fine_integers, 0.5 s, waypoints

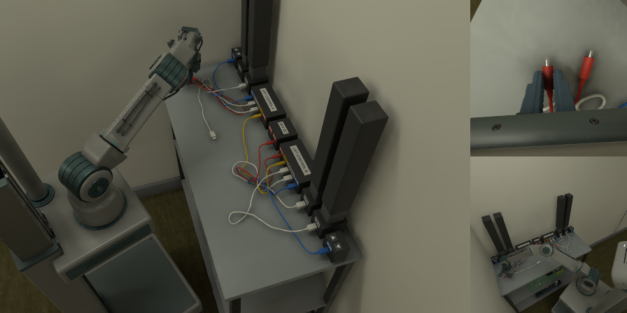R 614 378 35, -5 11 -99, 91 41 0, 11. Base. Camera -1 -788 1168, 37 50 -78, 81 -59 0
61395,37761,3463,-16494,-25470,-955,1120,0,0,0

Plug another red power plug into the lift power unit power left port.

58488,28859,8443,-22616,-19966,-1853,0,-7,0,-1
